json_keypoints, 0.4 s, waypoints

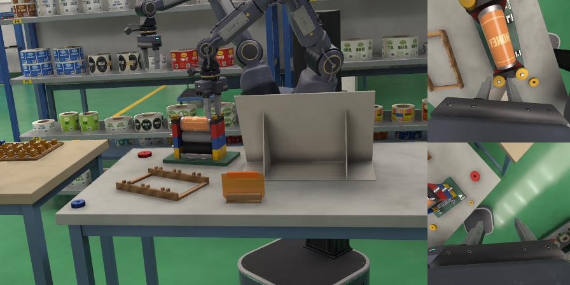R 428 -374 322, 0 0 -100, 0 -100 0, 70. L 459 47 179, 0 1 -100, -100 -8 0, 32. Base. Camera 1567 1494 565, -58 -77 -26, -78 62 -8
{"right": {"points": [427.5, -374.4, 441.6, 427.6, -329.3, 321.6, 427.6, -419.6, 321.6]}, "left": {"points": [459.4, 45.7, 299.0, 432.8, 44.7, 179.0, 485.1, 48.7, 178.9]}, "base": [0.0, 0.0, 0.000]}

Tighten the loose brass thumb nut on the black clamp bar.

{"right": {"points": [427.6, -374.3, 441.7, 427.6, -329.2, 321.7, 427.6, -419.4, 321.7]}, "left": {"points": [459.9, 46.1, 298.6, 444.0, 24.8, 178.7, 473.6, 68.1, 178.5]}, "base": [-0.1, 0.0, 0.000]}
